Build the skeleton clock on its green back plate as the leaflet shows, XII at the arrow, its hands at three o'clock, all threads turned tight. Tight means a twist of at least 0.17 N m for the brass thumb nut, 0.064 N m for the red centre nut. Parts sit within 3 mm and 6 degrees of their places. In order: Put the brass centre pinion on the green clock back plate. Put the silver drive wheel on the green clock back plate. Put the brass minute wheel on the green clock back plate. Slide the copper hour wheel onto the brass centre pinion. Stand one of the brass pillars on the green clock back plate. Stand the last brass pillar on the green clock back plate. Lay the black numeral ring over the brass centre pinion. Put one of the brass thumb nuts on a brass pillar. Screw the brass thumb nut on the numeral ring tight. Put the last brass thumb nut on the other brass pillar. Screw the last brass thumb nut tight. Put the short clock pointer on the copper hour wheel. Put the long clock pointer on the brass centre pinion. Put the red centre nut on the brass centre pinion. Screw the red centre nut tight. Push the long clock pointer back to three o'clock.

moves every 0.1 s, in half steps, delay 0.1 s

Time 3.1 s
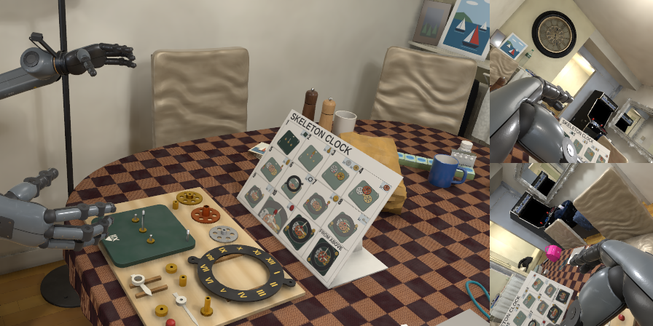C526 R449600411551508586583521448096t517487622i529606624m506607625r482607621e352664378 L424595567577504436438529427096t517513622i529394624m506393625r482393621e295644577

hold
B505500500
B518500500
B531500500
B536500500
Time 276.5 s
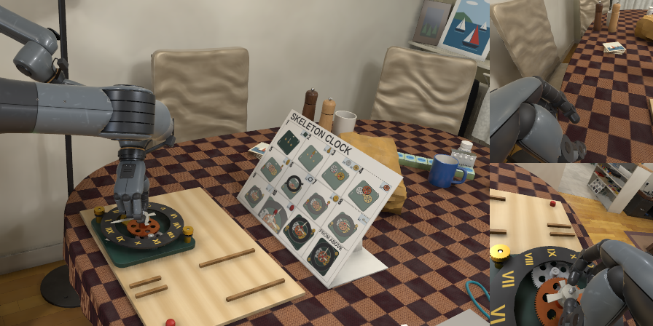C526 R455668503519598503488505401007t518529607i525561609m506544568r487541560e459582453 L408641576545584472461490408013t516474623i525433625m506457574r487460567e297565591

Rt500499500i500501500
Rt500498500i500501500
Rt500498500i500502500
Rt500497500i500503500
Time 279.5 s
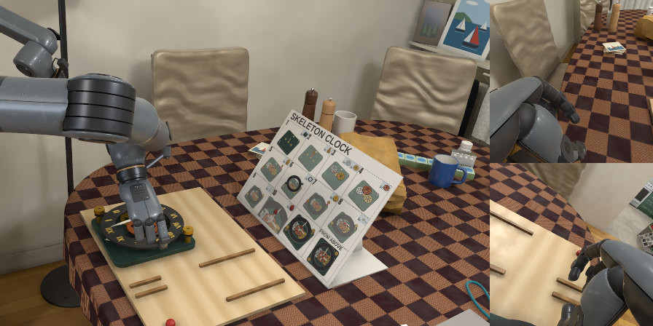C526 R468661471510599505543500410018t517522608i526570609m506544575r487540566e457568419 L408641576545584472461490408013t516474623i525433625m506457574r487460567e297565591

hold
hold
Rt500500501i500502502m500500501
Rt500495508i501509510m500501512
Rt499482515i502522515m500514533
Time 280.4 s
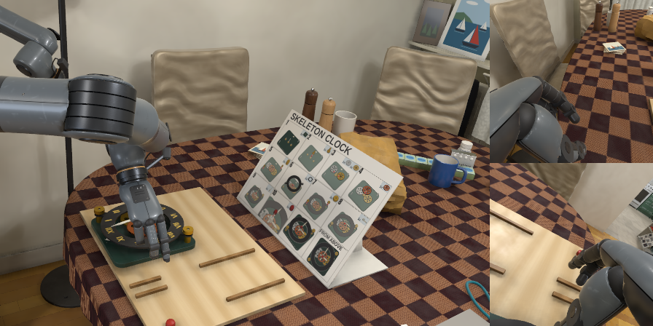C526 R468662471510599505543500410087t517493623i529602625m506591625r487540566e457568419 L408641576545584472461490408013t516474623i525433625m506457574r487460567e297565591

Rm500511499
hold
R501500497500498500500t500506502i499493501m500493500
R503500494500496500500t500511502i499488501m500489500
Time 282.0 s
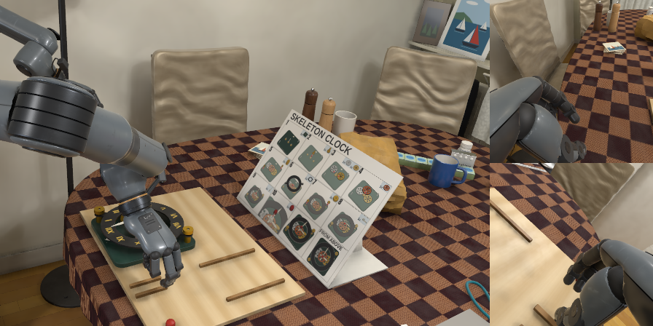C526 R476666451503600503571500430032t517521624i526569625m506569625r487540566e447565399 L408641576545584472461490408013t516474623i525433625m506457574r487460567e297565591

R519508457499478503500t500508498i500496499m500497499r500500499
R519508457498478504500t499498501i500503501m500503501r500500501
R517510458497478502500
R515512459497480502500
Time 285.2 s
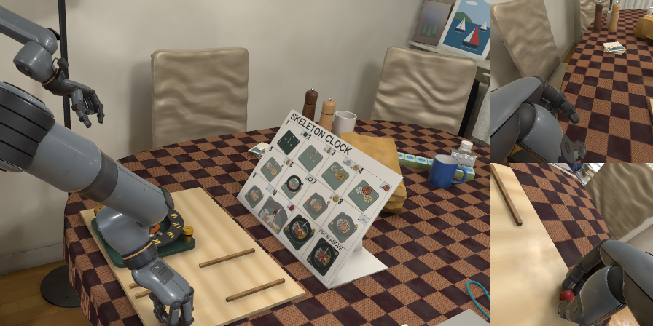C526 R484677433499600501590501457014t516531624i525561625m506562625r487540566e437564387 L408641576545584472461490408013t516474623i525433625m506457574r487460567e297565591

Rm500495500
Rt501505499i500496499m500499499
Rt501510498i500494499m500499499r500500498
Ri500495499m500500499r500500497
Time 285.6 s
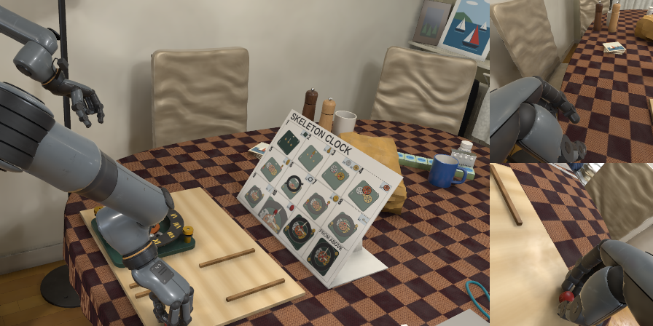C526 R484677433499600501590501457012t516530624i525559625m506558625r487540566e437564387 L408641576545584472461490408013t516474623i525433625m506457574r487460567e297565591

Rt501508498
Rt501507498m500498499r500500497
R500498500r500500497
R500496500
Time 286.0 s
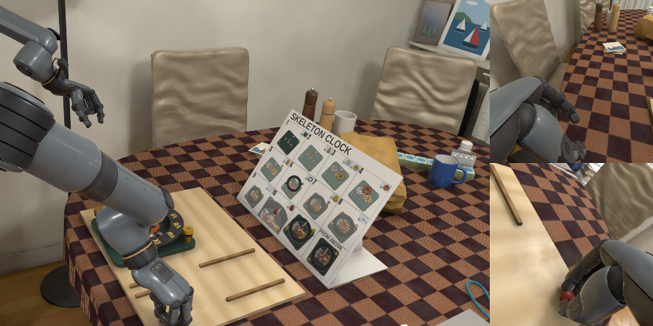C526 R484677433499600501590501457011t516532624i525559625m506559625r487540563e437564387 L408641576545584472461490408013t516474623i525433625m506457574r487460567e297565591

R499494503r500501498
R497490506500496500500r500501498
R494488517500490500500r500501498
R489486529500482500500t501508498i500495499r500501498
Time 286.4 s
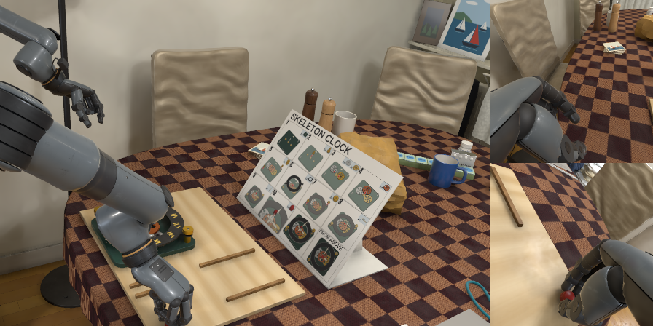C526 R484676433499600501591501458011t516532624i525558625m506559624r487541560e436564386 L408641576545584472461490408013t516474623i525433625m506457574r487460567e297565591

R483484542500474500500
R478484550500468500500
R477484555500464500500i500494498m500497499
R476484558500464500500t502508498r500500499
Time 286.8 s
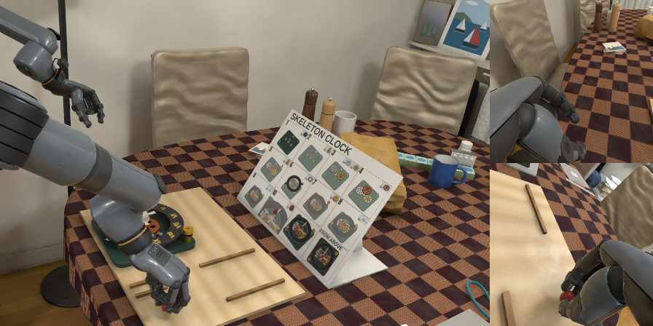C526 R480672442499600501597501476011t516532624i525558626m506559624r487542558e436563386 L408641576545584472461490408013t516474623i525433625m506457574r487460567e298565591

R477484560501464502500
R477482560501464502500t502509498
R476482558500462500500
R476482558502462499500r500501499
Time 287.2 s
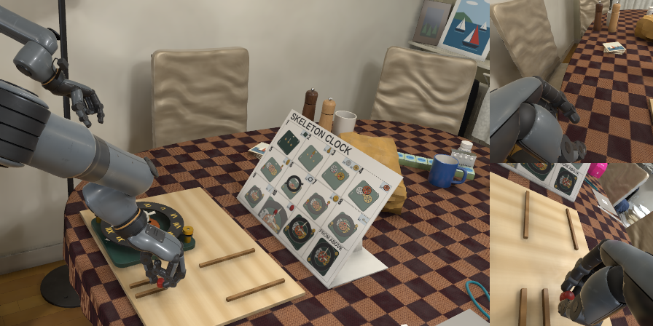C526 R475669455499600500600501503010t516532624i524558625m506558624r487542557e436563386 L408641576545584472461490408013t516474623i525433625m506457574r487460567e298565591

R478484557503464501500
R479484559501464502500e513494513
R479484559500464500500e516494519
R479482559500464500500
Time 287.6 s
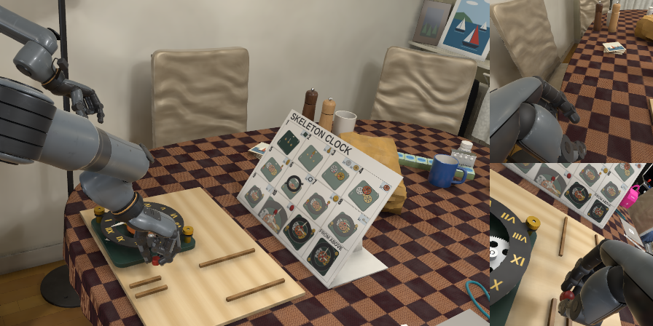C526 R470665467498600501595501531010t516532624i524558625m506558624r486543556e438562388 L408641576545584472461490408013t516474623i525433625m506457574r487460567e298565591

R475484556500464500500
R476482558502464499500
R476482558503464501500
R478484557501464502500
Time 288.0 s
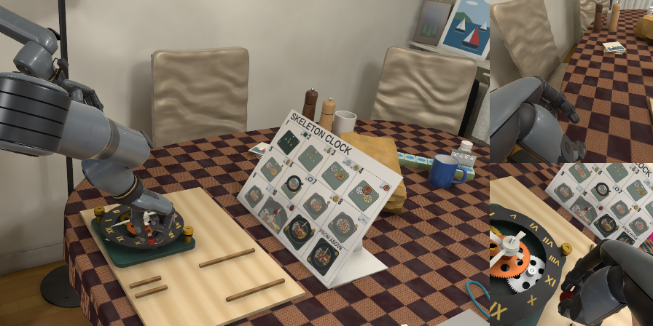C526 R465661480499600500583501555010t516532624i524558625m506558624r486543556e442562393 L408641576545584472461490408013t516474623i525433625m506457574r487460567e298565591

R479484559500464500500
R479482559500464500500
R478484557500464500500e520490534
R478488553501466502500
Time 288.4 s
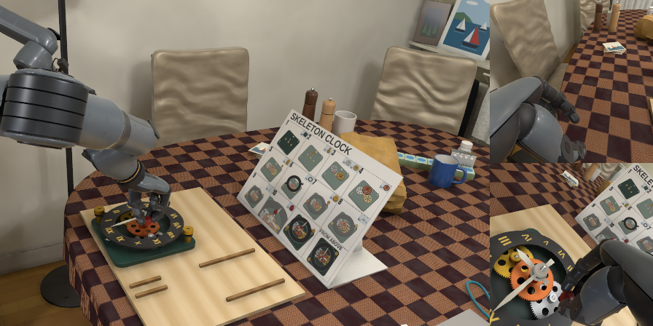C526 R460658492499600500565501576010t516532624i524558625m506558624r486543556e446561398 L408641576545585472462490408013t516474623i525433625m506457574r487460567e298565591

R482492545501472502500
R487500533502478499500
R492504518502486499500
R495506508
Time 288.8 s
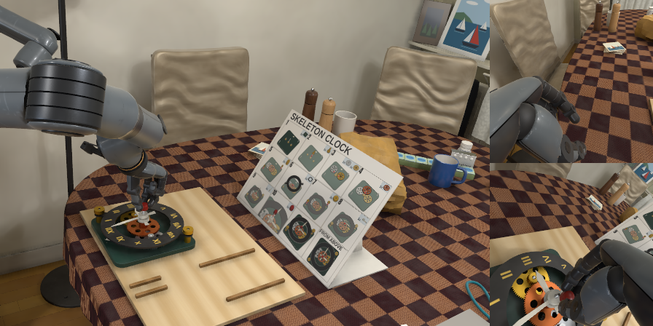C526 R456656502499600500547500588010t516532624i524558625m506558624r486543556e450560405 L408641576545584472462490408013t516474623i525433625m506457574r487460567e297565591

R499504503
R500502500
hold
hold
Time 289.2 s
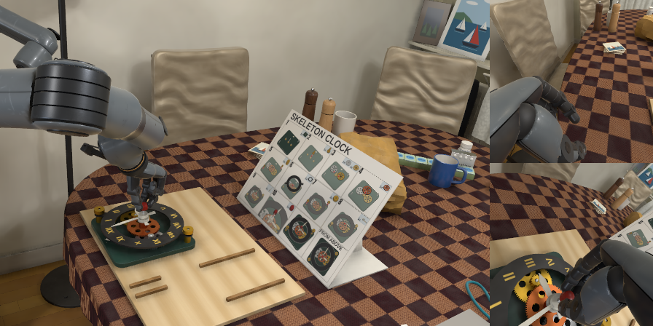C526 R456657503499600501545500589010t516532624i524558625m506558624r486543556e451561407 L408641576545584472461490408013t516474623i525433625m506457574r487460567e297565591

hold
R500502500498500504500
R501504502493500509500
R503506505492500510500
R503506505492500510500
